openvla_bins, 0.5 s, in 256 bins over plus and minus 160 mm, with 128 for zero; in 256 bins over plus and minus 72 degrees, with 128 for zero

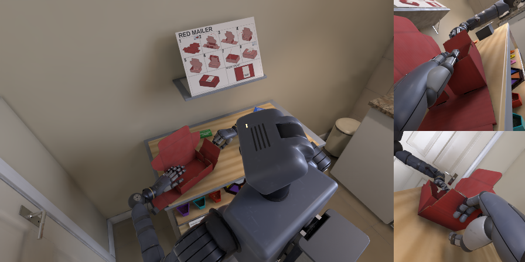R 114 97 1143, -54 78 31, -70 -21 -68, 28, tips 15 25 124, 24 68 125, 6 68 126, -10 40 66, -22 40 59. L -103 287 1060, 54 31 78, -48 88 -2, 30, tips 55 -104 74, 26 -143 97, 4 -153 102, -17 -145 97, -40 -123 85. Base. Camera 940, -7 -73 -69

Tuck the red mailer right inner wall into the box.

89 135 95 121 108 119 75 128 128 128 128 128 128 128 128 127 128 128 128 128 128 128 128 128 128 128 128 128 82 128 128 128 128 128 128 128 128 128 128 128 128 128 128 128 128 128 128
